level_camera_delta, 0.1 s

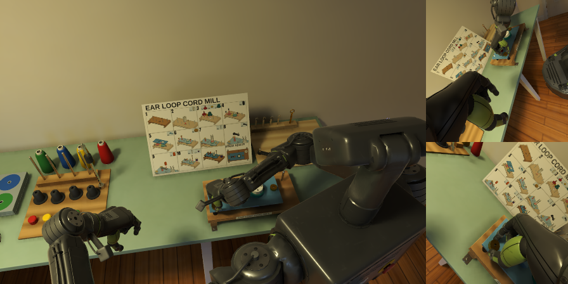R -21 912 597, -2 100 -1, -44 0 90, 9, tips 15 31 124, 16 63 126, 6 45 63, -10 42 56, -22 41 51. L -254 774 404, 1 100 -1, -61 0 -79, 25, tips 15 -19 125, 15 -74 125, 7 -44 74, -10 -41 66, -21 -39 60. Base. Camera 1770, -2 71 70, 100 3 0

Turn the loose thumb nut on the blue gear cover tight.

R502500499500516498491t502517495i503483494m500500500r500500500l500500500 L500500500500500500499t500500500i500500500m500500500r500500499l499500500 B500500500
